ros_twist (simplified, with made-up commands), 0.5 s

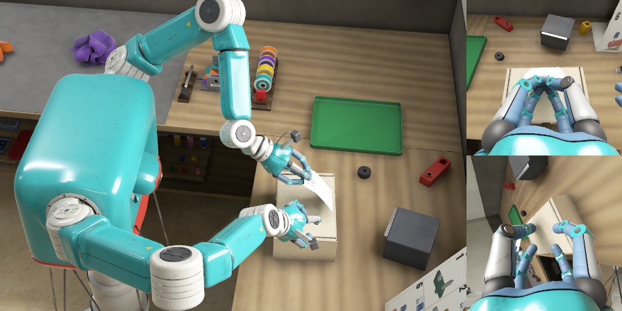R 523 -78 170, 46 59 -67, -85 7 -53, 39, tips 0 -27 123, 27 0 123, 0 26 123, -26 0 123. L 519 67 184, 79 2 -61, 45 -70 55, 0, tips 0 7 122, 5 0 123, 0 -7 122, -6 0 123. Base. Camera 487 -1188 1454, -8 72 -69, 99 11 -1

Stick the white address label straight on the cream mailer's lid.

right_twist: {linear: {x: 0.000, y: 0.000, z: 0.000}, angular: {x: 0.00, y: 0.00, z: 0.00}}
right_gripper: {position: 0.040}
right_thumb: {thumb_x: 0.000, thumb_y: 0.000, thumb_z: 0.000}
right_index: {index_x: 0.000, index_y: 0.000, index_z: 0.000}
right_middle: {middle_x: 0.000, middle_y: 0.000, middle_z: 0.000}
right_ring: {ring_x: 0.000, ring_y: 0.000, ring_z: 0.000}
left_twist: {linear: {x: -0.007, y: 0.000, z: -0.005}, angular: {x: 0.02, y: 0.01, z: 0.00}}
left_gripper: {position: 0.000}
left_thumb: {thumb_x: 0.000, thumb_y: 0.000, thumb_z: 0.000}
left_index: {index_x: 0.000, index_y: 0.000, index_z: 0.000}
left_middle: {middle_x: 0.000, middle_y: 0.000, middle_z: 0.000}
left_ring: {ring_x: 0.000, ring_y: 0.000, ring_z: 0.000}
cmd_vel: {linear: {x: 0.000, y: 0.000}, angular: {z: 0.000}}
